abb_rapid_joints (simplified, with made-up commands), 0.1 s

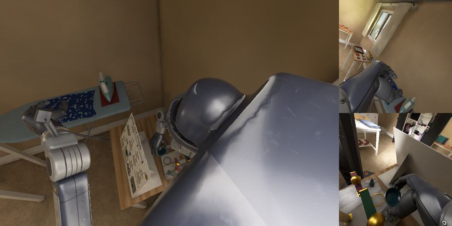R joints 87 44 -110 59 93 -74 -98, 273 -317 865, -30 7 -95, 21 98 0, 50, tips 15 13 124, 24 78 125, 6 78 125, -10 43 56, -22 42 51. L joints -32 29 -18 103 -39 -60 111, 531 -127 1353, 62 -75 -23, -78 -61 -15, 19, tips 15 -23 125, 15 -71 126, 6 -43 75, -10 -41 66, -22 -39 59. Torso joints 811. Base. Head -60 52. Camera 71 -68 1666, 31 -53 -79, -87 -50 0
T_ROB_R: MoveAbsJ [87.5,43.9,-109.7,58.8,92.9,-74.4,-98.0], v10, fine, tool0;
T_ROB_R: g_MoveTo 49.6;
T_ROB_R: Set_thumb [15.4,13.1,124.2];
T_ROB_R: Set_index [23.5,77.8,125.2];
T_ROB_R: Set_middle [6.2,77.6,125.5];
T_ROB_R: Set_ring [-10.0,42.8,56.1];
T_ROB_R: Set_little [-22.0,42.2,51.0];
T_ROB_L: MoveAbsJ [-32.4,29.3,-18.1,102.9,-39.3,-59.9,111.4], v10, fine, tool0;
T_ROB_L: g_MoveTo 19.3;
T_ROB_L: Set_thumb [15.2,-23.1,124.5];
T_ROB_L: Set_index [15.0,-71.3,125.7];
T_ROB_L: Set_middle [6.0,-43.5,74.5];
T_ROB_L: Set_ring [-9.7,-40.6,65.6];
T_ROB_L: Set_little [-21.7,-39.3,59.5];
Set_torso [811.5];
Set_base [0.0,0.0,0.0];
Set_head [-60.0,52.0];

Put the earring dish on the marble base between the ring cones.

T_ROB_R: MoveAbsJ [84.4,44.1,-111.0,58.5,91.1,-76.7,-102.4], v150, fine, tool0;
T_ROB_R: g_MoveTo 34.8;
T_ROB_R: Set_thumb [15.9,26.4,122.5];
T_ROB_R: Set_index [22.7,70.1,124.3];
T_ROB_R: Set_middle [6.2,70.0,123.4];
T_ROB_R: Set_ring [-10.2,42.6,56.0];
T_ROB_R: Set_little [-21.5,41.8,51.2];
T_ROB_L: g_MoveTo 19.5;
T_ROB_L: Set_thumb [15.3,-22.5,124.2];
T_ROB_L: Set_index [14.8,-71.0,125.7];
T_ROB_L: Set_middle [5.9,-43.2,74.0];
T_ROB_L: Set_ring [-9.7,-40.7,65.1];
T_ROB_L: Set_little [-21.3,-39.2,58.8];
Set_base [0.1,0.0,0.0];
